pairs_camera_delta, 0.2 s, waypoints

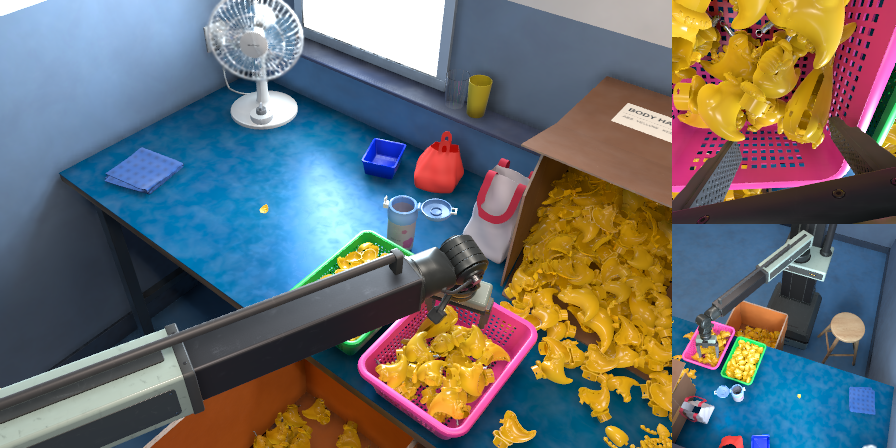R 242 178 1254, 13 47 87, -91 -28 29, 94. Camera 1065, -1 -74 -67

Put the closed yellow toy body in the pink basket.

position x=+0 y=-12 z=-11
